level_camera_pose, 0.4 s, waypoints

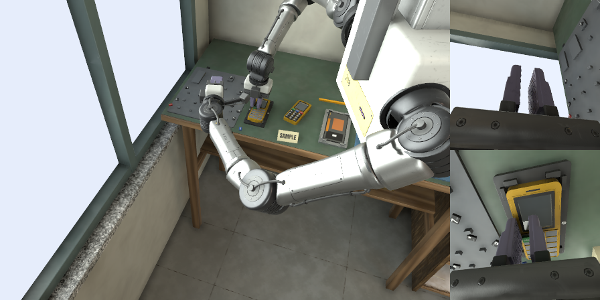R 130 891 1053, 0 100 0, 94 0 -33, 14. L -18 742 975, 8 0 100, 1 100 0, 14. Base. Camera 1787, 1 74 67, 100 -1 0
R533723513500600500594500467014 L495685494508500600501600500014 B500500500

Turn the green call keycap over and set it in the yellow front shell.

R533723513500600500594500467029 L495685494508500600500600500014
